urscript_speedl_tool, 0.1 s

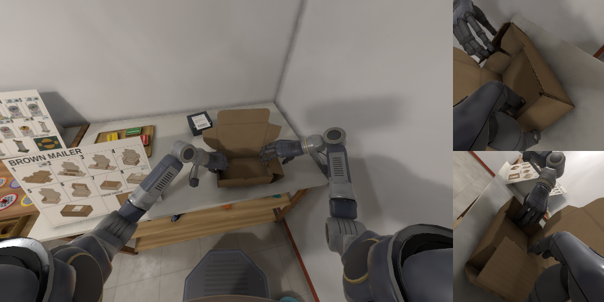R 206 542 393, -29 93 21, -96 -30 -2, 96, tips 15 -10 124, 21 100 126, 4 105 125, -13 105 122, -28 103 103. L -36 594 371, -2 97 24, -99 1 -12, 8, tips 15 -32 125, 21 -53 126, 4 -55 125, -13 -55 122, -27 -57 109. Base. Camera 622, 0 77 64, 100 0 0

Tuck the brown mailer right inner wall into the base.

speedl(in_tool([0.000, -0.005, -0.003, 0.00, 0.00, 0.00]), a=5) # right
rq_move(0) # right
set_thumb([0.000, 0.000, 0.000]) # right
set_index([0.000, 0.000, 0.000]) # right
set_middle([0.000, 0.000, 0.000]) # right
set_ring([0.000, 0.000, 0.000]) # right
set_little([0.000, 0.000, 0.000]) # right
speedl(in_tool([0.000, 0.000, 0.000, 0.00, 0.00, 0.00]), a=5) # left
rq_move(255) # left
set_thumb([0.010, -0.090, -0.018]) # left
set_index([-0.008, 0.048, -0.019]) # left
set_middle([0.000, -0.026, -0.009]) # left
set_ring([0.008, 0.036, -0.006]) # left
set_little([0.000, 0.036, 0.000]) # left
set_base([0.000, 0.000, 0.00])
